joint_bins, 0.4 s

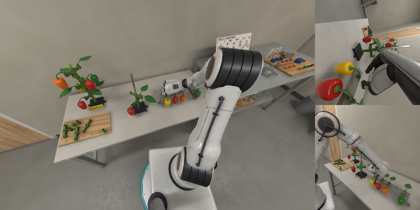R joints 19 24 113 47 73 157, 626 17 160, 61 21 -76, -26 96 6, 15, tips 21 41 176, 22 93 178, 9 61 104, -14 57 93, -30 56 84. Torso joints 463. Base. Camera 15 149 802, 60 -6 -80, -9 -100 0

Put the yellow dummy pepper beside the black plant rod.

128 131 129 132 125 125 21 128 132 128 127 124 128 128 128 128 128 128 128 128 128 128 128 128 128 128
